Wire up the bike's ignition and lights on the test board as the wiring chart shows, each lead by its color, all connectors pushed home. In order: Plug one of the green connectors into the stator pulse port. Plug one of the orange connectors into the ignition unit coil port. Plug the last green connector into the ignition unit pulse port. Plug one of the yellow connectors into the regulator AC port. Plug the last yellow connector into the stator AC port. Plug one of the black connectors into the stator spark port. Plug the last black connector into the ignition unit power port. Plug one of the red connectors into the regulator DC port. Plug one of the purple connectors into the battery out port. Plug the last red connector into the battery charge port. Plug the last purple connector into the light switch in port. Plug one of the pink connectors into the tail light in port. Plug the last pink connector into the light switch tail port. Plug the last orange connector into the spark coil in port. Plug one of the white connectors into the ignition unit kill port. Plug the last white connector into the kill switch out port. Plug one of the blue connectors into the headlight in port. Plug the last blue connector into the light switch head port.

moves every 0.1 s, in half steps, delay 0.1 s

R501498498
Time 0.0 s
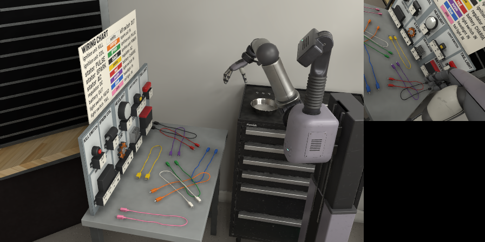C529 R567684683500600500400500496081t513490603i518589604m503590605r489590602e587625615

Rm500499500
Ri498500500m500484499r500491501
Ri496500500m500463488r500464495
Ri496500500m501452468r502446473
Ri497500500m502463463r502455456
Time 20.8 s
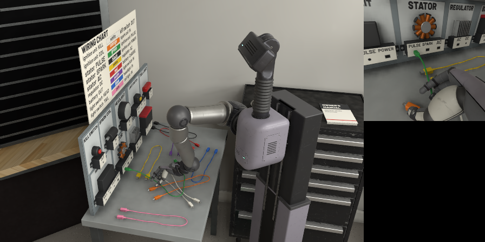C529 R469768591436568464450500587016t513519604i513560605m506536562r491534555e498670568

R497536497
R501528498
R503520499
hold
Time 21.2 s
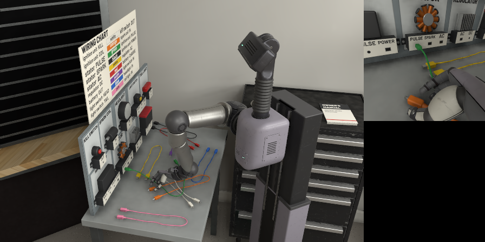C529 R468773590436568463450500587016t513519604i513560605m506536562r491534555e496676568

hold
hold
R500500500
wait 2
Rt500504500i500496500
Ri500495500
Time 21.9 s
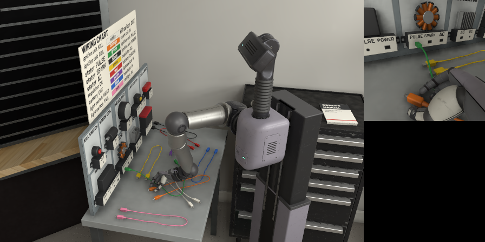C529 R468775591436568463450500587016t513519604i513560605m506536562r491534555e496677568

Rt500504500i500495500
R503500499t500504500i500495500
Rt500504500i500495500
Ri500495500
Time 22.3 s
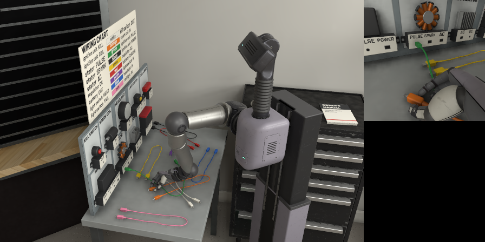C529 R468775591436568463450500587009t513523604i513554605m506536562r491534555e496677568

Rt500504500i501494500
Rt500504500i501494500
Rt499504500i500497500
Rt500507498i501491497m500500499r500500499
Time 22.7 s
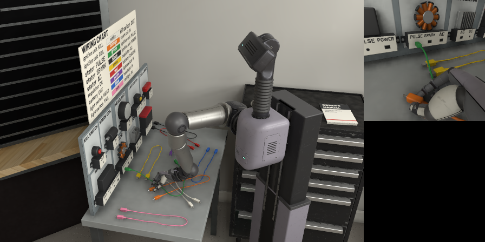C529 R468775591436568463450500587004t513526605i513549606m506536562r491534555e496677568

Rt501516495i503483493m500500498r500500497
Rt502519493i504480491m500500497
Rt500513496i502487495m500500497
Rt500511497i501489496m500500497r500500498
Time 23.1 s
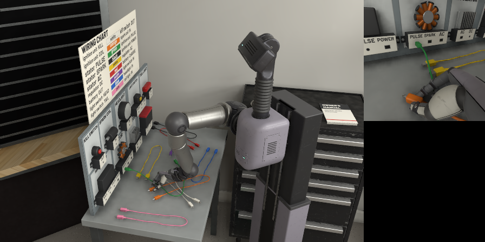C529 R468775590436568463450500587002t513527605i514547606m506536561r491534553e496677568

Rm500500497r500500498
Rr500500498
Rm500500497r500500498
hold
Rm500500497r500501498
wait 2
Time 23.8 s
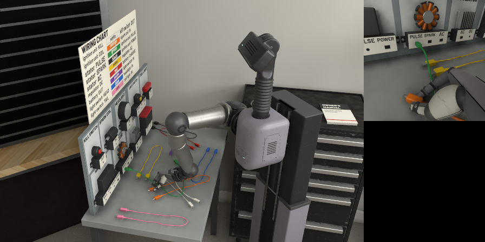C529 R468775591436568463450500587003t513527605i513547606m506536555r491534549e496677568

Rm500501499r500501498
hold
hold
R501480498
R501458498e513458494
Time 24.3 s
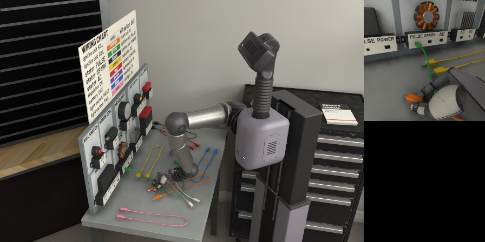C529 R468775591436568463450500587003t513527605i513547606m506537553r491536547e496677568

R499428496502504501500
R495408490502510501500
R480406470501528503500e532386517
R461420445501546503500e538398512
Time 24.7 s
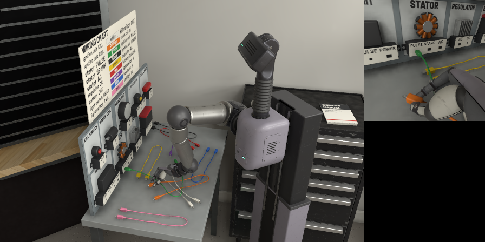C529 R468766590436568465452500588003t512527605i513547606m506537553r491536547e499668567

R442448418499558502500t501512497i502488496
R430474398498562499500t501511497i502489496m500500499
R425494388498564499500
R419506394496566499500
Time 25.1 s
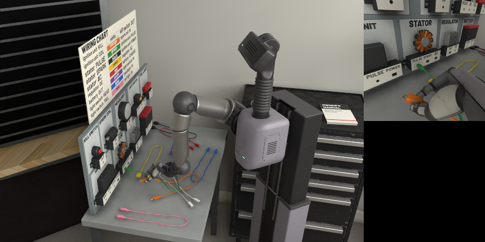C529 R459756581427567484477498597003t512527605i513548606m506537553r491536547e504656568

R414520420497560497500
R410530452497552497500t502512497i502488496
R414534485499536497500t502514496i502486495
R423534503500522500500t502516495i502484494
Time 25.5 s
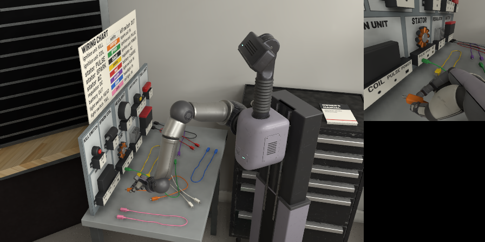C529 R446758567427568508511499599003t512527605i514547606m506537552r491536547e500666566

R440526510t502517494i503482492
R460518508t503519493i504480491
R477508505t503521492i504478490
Rt503515495i502484494r500501500
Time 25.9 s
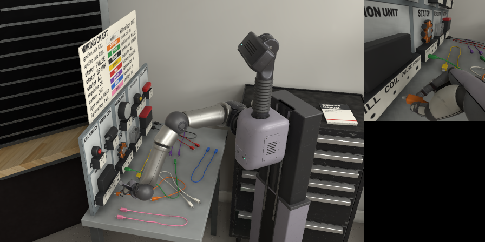C529 R435763568428568516520499598002t512527605i514547606m506537552r491536547e496677568

R497500501t502510497i501489496
Rt503510497
hold
Ri502489496
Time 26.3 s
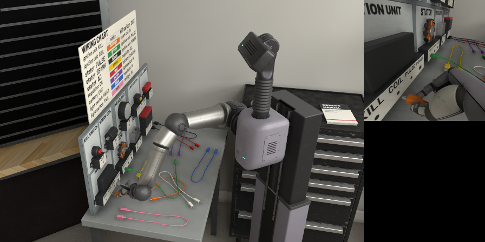C529 R433764568428568515520499598003t512527605i513547606m506537552r491537547e496679568

hold
hold
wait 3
R497496501498510499500
R493494502497518497500
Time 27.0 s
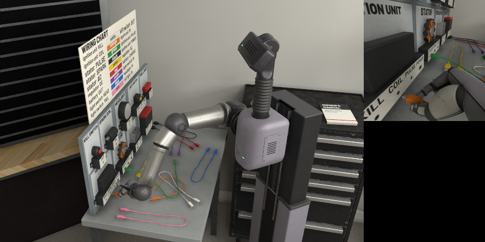C529 R433764568428568515520499598003t512527605i514547606m506537552r491537547e496679568

R491496503497518497500
R489496501
R491498501
R491498501500502500500
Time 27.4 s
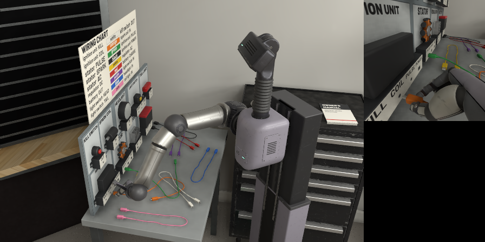C529 R432763569430569520528500596003t512527605i514547606m506537552r491537547e495681569

R493498502
R491498501
hold
hold
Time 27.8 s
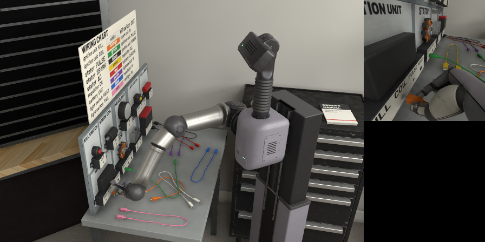C529 R431763569431569521529500596003t512527605i514547606m506537552r491537547e495682569

R497498501t502513496i502487495
Rt503515495i503485494
Rt503517495i503483493
Rt504518494i503481492
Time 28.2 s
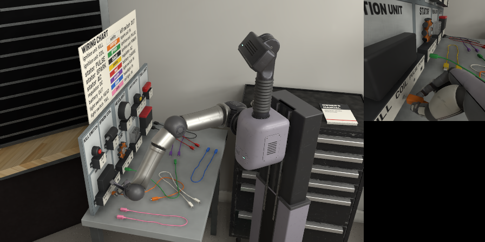C529 R430763569431569521529500596003t512527605i514547606m506537552r491537547e494682569

Rt504519493i502479490
Rt504520492i501478489
Rt505523490i504475487
R499498497500502500500t507534482i507466478m500500501r500499500
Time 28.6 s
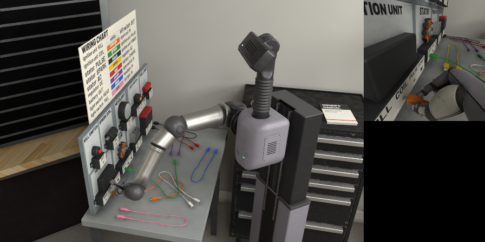C529 R430763569431569521529500596002t511528605i514547606m506537552r491537547e494682569

R497500495500504500500t508536479i508464475
R494500494500508500500t508537479
R490500493499510502500i509463475
R485500493499510502500m500500499
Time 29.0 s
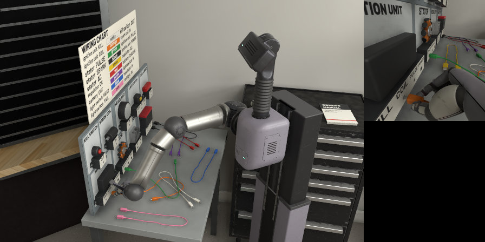C529 R430763569431569522531500595001t512529604i514547606m506537553r491536547e494684569

R485500495499510502500
R486500498
hold
hold
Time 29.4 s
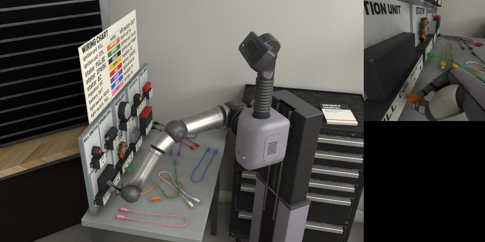C529 R429763568432569526537500593001t512530604i513548606m506537552r491536547e495688569

Rt508535480r500501500
hold
hold
R485500500502504501500
R482500498502508501500
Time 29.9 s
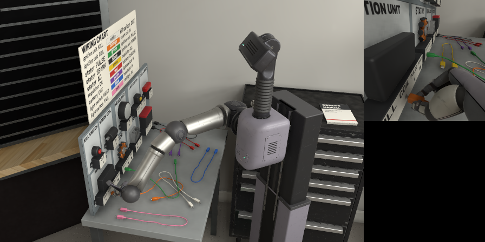C529 R429763568433569527537500593001t512530604i513548606m506537552r491537547e495688569

R479502500500510500500
R477502501499508502500
R478502503499506502500t508533481
Rt507534480i509461474
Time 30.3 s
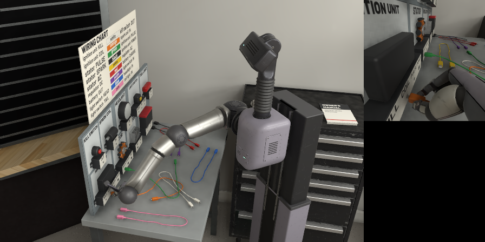C529 R428764568435569531542500591000t511531603i513550606m506537552r491537547e495693569

hold
hold
hold
Rt508531482
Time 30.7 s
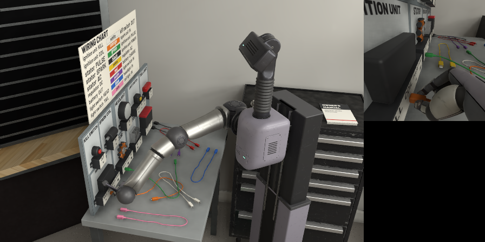C529 R427764568435569532544500590000t509533602i513551607m506537552r491537547e495695569

Rt508528485i509462477
R494502500t503514495i503481493
R499502502t500499500i500501500
R503502503t500499500i500502500
R506500506t500497500i500502500
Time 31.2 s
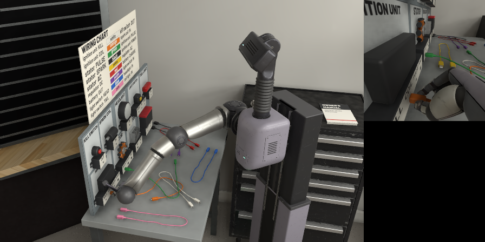C529 R427763568435569531543500590000t508532603i513552607m506537552r491537547e495694569

R518488502t501496500i500503500
R529470495t502490501i500508499m500500503r500499503
R545444483t503487501m500499503r500499504
R559422473t503490501i500504499m500499507r500499504
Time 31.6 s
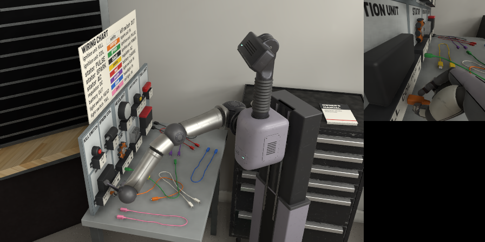C529 R429763569434569531543500590007t509527603i513556607m506537553r491536547e495689569

R562416470t502496500m500499506r500499504
R557424474t501500500m499500505r500499504
R542446482m499500504
Rm500500502r500499503
